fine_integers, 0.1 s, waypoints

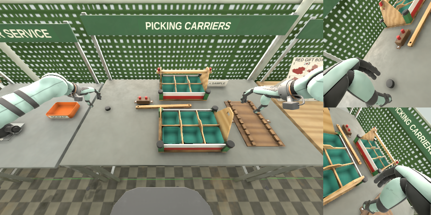R 440 -360 243, 1 0 -100, 94 34 0, 45, tips 13 11 105, 18 68 105, 4 67 105. L 562 360 144, -1 -1 -100, -96 29 1, 46, tips 13 -10 105, 18 -69 106, 3 -69 105. Base. Head 0 42. Camera 135 0 578, 66 0 -75, 0 -100 0
44020,-36038,24299,17994,25667,7,4461,1273,1059,10479,1776,6813,10527,376,6747,10497,56197,36046,14367,18572,-25168,-43,4624,1253,-992,10463,1780,-6883,10561,309,-6870,10497,0,0,0,-15,7336

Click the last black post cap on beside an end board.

43993,-36056,24291,17946,25703,4,4461,1309,1006,10486,1791,6884,10545,379,6766,10501,58365,36170,12684,17988,-25732,-46,4661,1255,-968,10461,1777,-6902,10562,315,-6790,10494,4,26,0,-13,7336
